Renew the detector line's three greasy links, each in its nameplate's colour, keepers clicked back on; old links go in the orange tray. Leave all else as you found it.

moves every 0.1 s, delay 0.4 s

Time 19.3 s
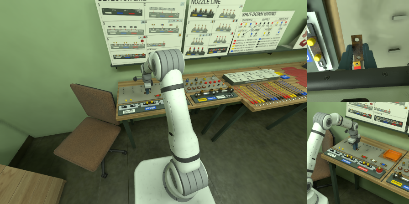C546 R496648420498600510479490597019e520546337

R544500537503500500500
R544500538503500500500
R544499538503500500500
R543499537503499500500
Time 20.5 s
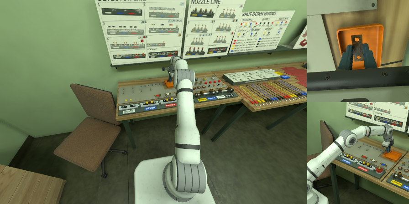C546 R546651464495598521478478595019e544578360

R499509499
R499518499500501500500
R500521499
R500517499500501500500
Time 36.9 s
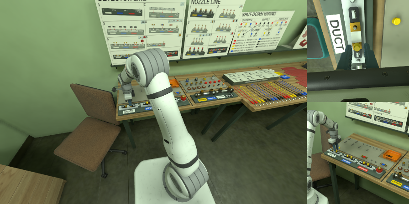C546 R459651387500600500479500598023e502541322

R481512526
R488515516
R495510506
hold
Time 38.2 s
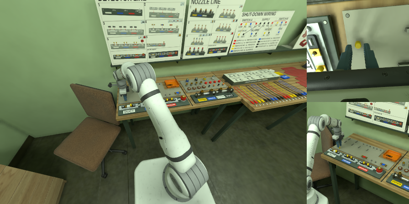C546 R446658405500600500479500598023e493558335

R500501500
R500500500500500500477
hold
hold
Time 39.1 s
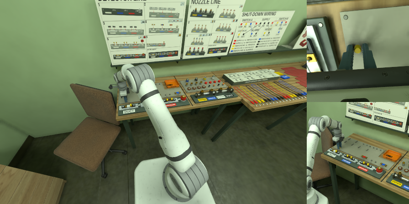C546 R446661405500600500479500598014e492559336

R500495499
R500488498
R502479493
R503473486
R506472470
R509477456
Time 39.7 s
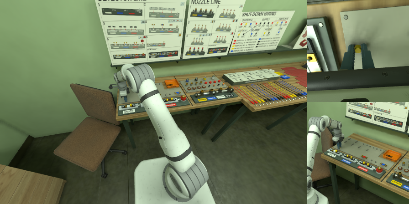C546 R446660404500600500479500598013e493558335

R510486456
R508495465
R504500481
R502500493
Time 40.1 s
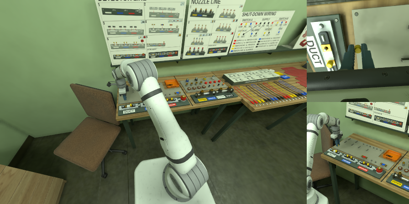C546 R448649395500600500479499598013e497546325

hold
hold
R500507500
R499513500
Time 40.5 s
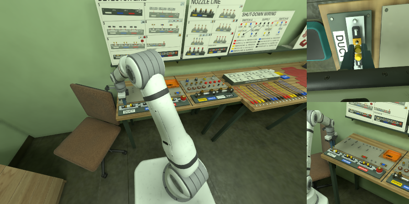C546 R451647383500600500479500598013e499540319

R499514501
R500510500
R500509500
R500508500
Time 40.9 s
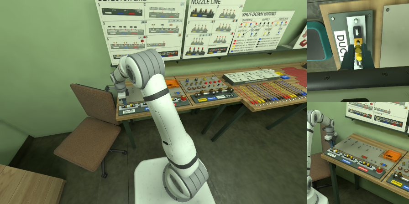C546 R451649383500600500479500598013e498541320

R500508500
R500508500
R500509500
R500507500
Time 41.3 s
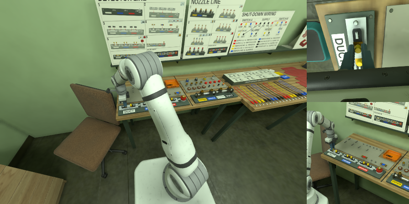C546 R451654383500600500479500598013e497543322

R500502500
R500497500
R500496500
hold
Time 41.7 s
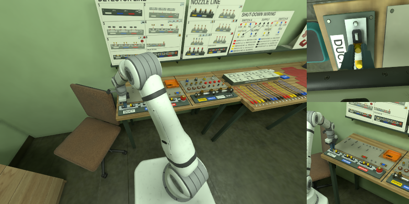C546 R450654384500600500479500598013e497543322

hold
hold
hold
hold
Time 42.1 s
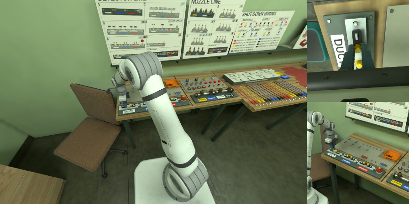C546 R451653383500600500479500598013e498543322

R500499500
R500498500
hold
hold
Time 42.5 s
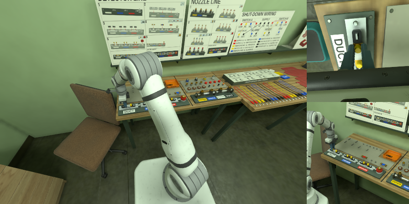C546 R451653383500600500479500598013e498543322

hold
R500502500
R500504500500500500510
R500503499500500500509
hold
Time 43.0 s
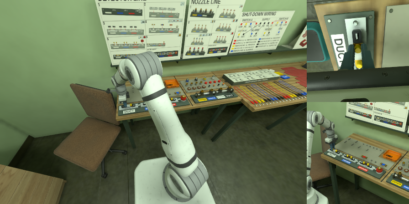C546 R451653383500600500479500598013e498543321

hold
hold
hold
hold
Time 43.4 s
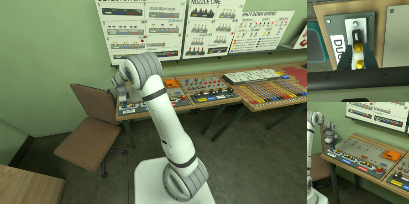C546 R451654383500600500479500598022e497543322

R500496500
R501491500
R505485501
R512482503
R527486506
R541493508
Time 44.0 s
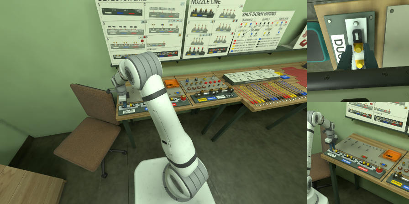C546 R451652383500600500479500598022e498542321

R549498509
R551499510
R552499511
R553499511
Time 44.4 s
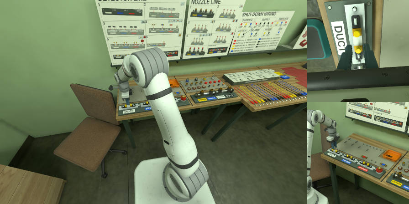C546 R461647386500600500479500598022e504538320

R552500510
R550501510
R540504508
R528507505
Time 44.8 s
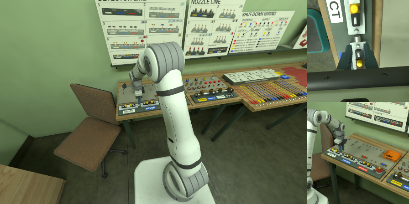C546 R483647390499600500479500598022e515535320

R514506502
R505502501
hold
hold
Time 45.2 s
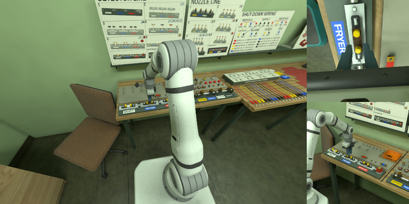C546 R500648394499600500479500598022e522534322

hold
R499506500
R499511500
R500512500
R500509499
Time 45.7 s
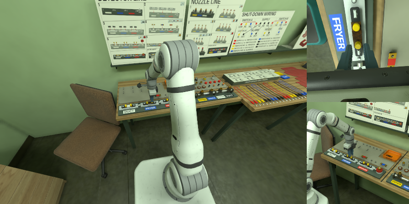C546 R502649394500600500479500598022e522534322

R500506499
R500504500
R500502500
hold
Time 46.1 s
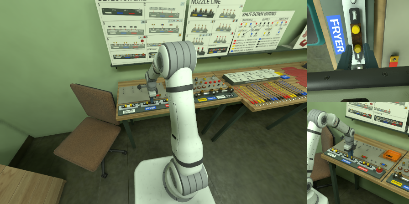C546 R501653394500600500479500598022e522536324

R500500499500500500478
hold
hold
hold
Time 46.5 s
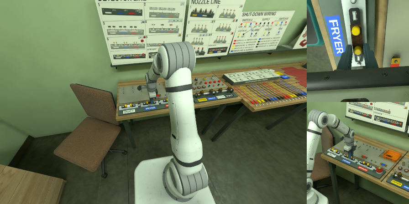C546 R501655394500600500479500598022e522536325

hold
hold
R500499500501500492500
R500499500503500485500
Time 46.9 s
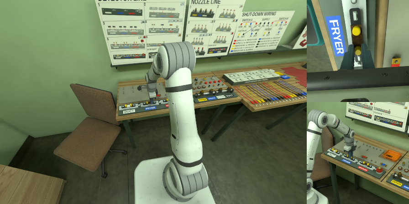C546 R501655394500600500479500598013e522536325

R499500500504500483500
R500500500504500484500
R500499500502500489500
R500498500500500497500
R501497500499500507500
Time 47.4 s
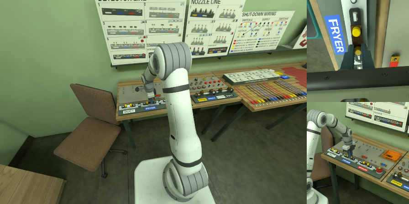C546 R501654394516599503479500598013e517537324

R501496500498500514500
R500495500497500517500
R500495501496500516500
R500496500498500510500
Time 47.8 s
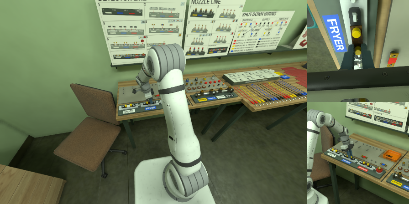C546 R501654394521598505479500598013e516537324

R500498500499500504500
hold
hold
hold
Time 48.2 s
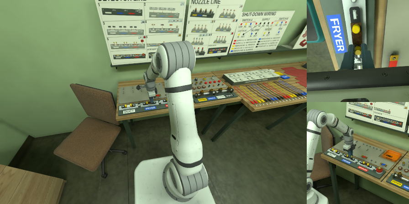C546 R501652394501600500479500598013e522535323

hold
R499497502
R499494507
R497495517
R494500527
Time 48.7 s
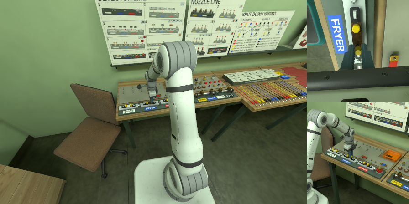C546 R501652394500600500479500598013e522535324

R492507538
R491512543
R493517534
R496520520
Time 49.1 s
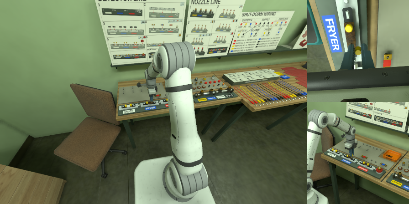C546 R500650401500600500479500598013e521538327

R498517509
R500512503
R500508500
R500505499500500500510
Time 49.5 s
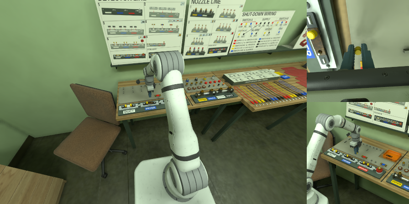C546 R497657414500600499479501598013e518549339

R500502500500500500509
hold
hold
R500500500
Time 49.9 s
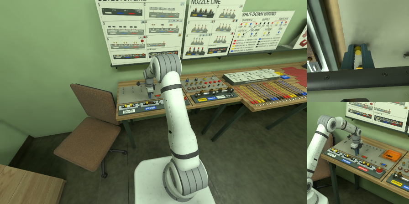C546 R497661415500600500479500598013e518551341

hold
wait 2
R500496500
R500491499
R500484498
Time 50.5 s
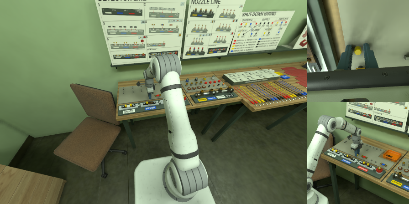C546 R497661415500600500479500598022e518551341

R499480495
R497477484
R495477471
R493482460
R493490456
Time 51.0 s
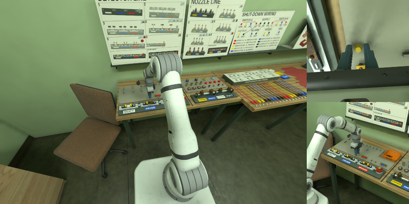C546 R497657415500600500479500598022e518548338

R494498462
R496502473
R498503487
R499501495
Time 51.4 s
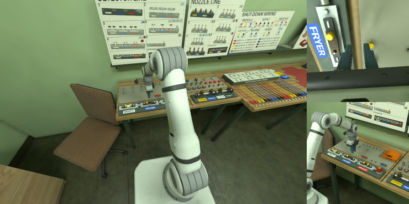C546 R494649402500600500479500598022e519538326

hold
hold
R500506500
R500512500
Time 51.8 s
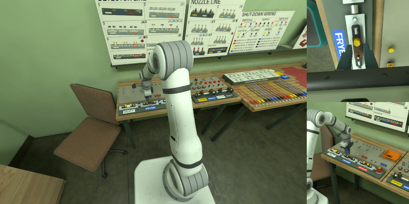C546 R493649392500600500479500598022e519535322

R500512500
R500509500
R500506500
R500504500
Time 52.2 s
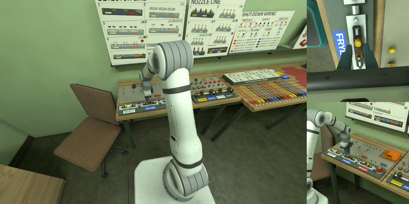C546 R493651392500600500479500598022e518536323

hold
R500500500
R500500500500500500478
hold
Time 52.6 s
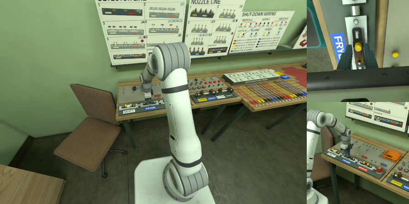C546 R493654392500600500479500598022e518537324

hold
hold
hold
hold
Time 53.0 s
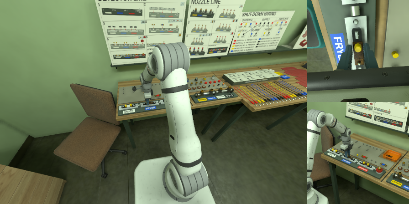C546 R493655392500600500479500598015e518537324

R500499500499500507500
R500499500497500514500
R500499500497500518500
R500500500497500517500
R500499500498500511500
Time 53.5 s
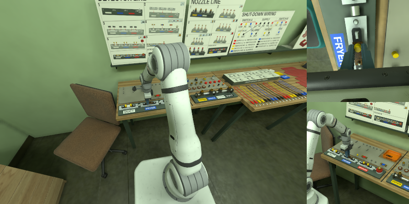C546 R493655392499600499479500598013e519537324

R500498500499500503500
R500498500501500493500
R500496500503500486500
R499495499504500483500
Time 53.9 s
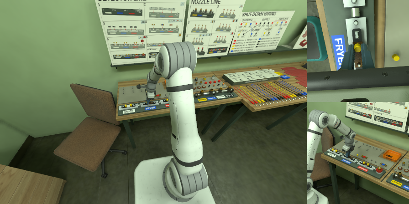C546 R493654392476597495479500598013e524537326

R500494499503500484500
R500496500502500490500
R500499501501500496500
hold
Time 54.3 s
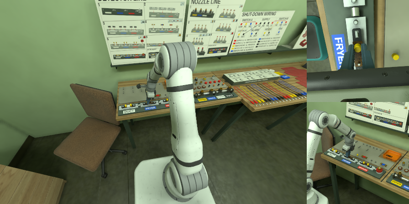C546 R493653392488599497479500598013e520536324

R500500500
R500499500
R500496502
R499494507
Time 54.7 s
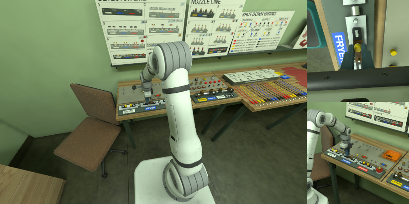C546 R493652392500600500479500598013e518536323

R496496517
R494500527
R492506538
R492512543
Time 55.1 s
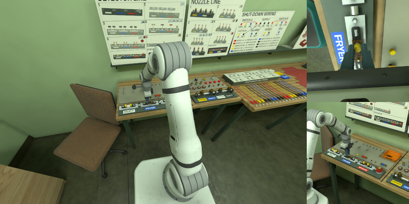C546 R493650394500600500479500598013e518536323

R494518534
R496520520
R498516509
R500513503
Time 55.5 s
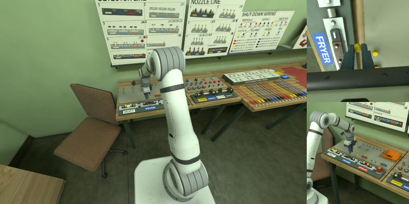C546 R489653408500600499479501598013e515545334

R500509500
R500505499500500500510
R500502500500500500509
hold
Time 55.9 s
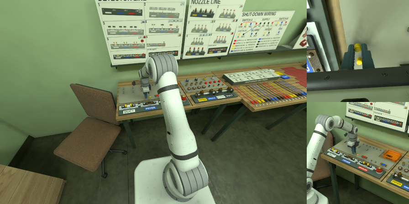C546 R488660414500600500479500598013e514551339

hold
R500499500
hold
hold
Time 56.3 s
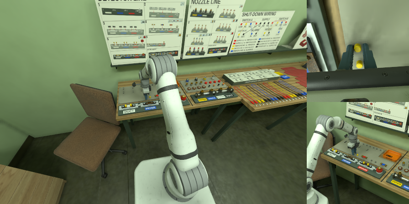C546 R488662414500600500479500598022e514552340

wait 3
R500496500
R500491500500500500507
R500485499
R502481495
R506478485
R511477475
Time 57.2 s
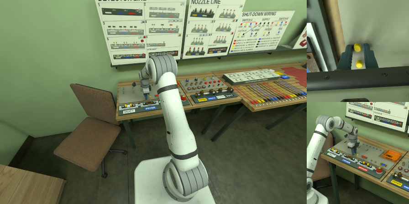C546 R488660414500600500479500598022e514551339

R515482465
R516490461
R514498466
R510502475
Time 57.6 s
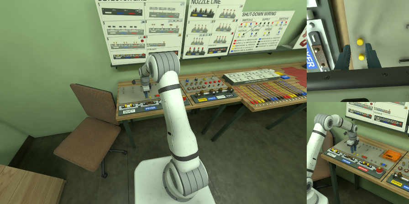C546 R490652409500600500479500598029e516544332

R505502487
hold
R500500500
hold
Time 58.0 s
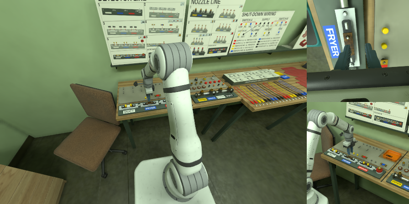C546 R496649395500600500479500598029e520535323

hold
hold
R500507500
R500514500
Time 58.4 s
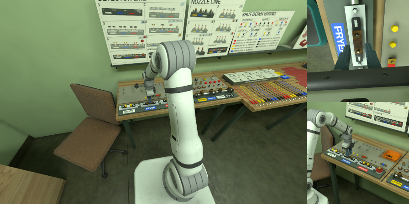C546 R497649393500600500479500598029e520535322

R500515500
R500511499
R500507499
R500504500500501500500
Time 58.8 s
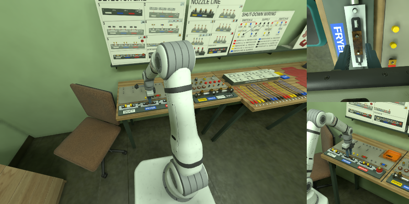C546 R497652393500600500479500598029e520536323

R500502500
hold
R500500500500500500471
hold
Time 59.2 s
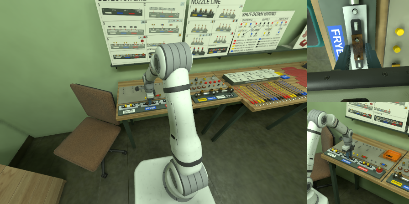C546 R497656393500600500480500598029e519537325

hold
hold
hold
hold
hold
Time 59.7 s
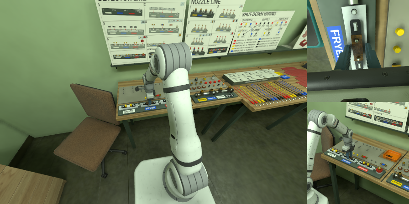C546 R497656393500600500480500598020e519537325

hold
R500495499
R501489500501500500500
R505483506502500500500
R511481514503500500500
R522487527503500501500
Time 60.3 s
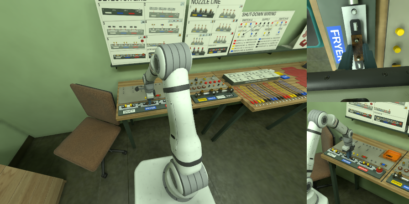C546 R497655393500600500480500598019e519537325

R531493537504500501500
R537498543504500501500
R537499544504500500500
R537499544505500500500
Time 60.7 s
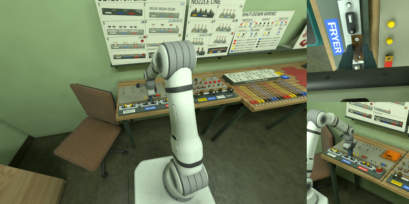C546 R502649399499600504480496598019e523536324

R537499544505501500500
R538499544505501501500
R538500544504500501500
R537500544504500500500
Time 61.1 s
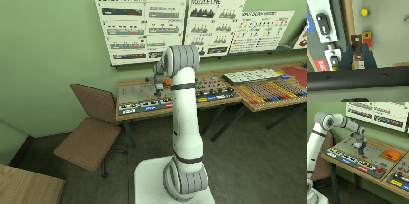C546 R517648418498600509480491598019e529542333

R537500544505500500500
R537499544505500500500
R537499543504500501500
R537499544504500501500
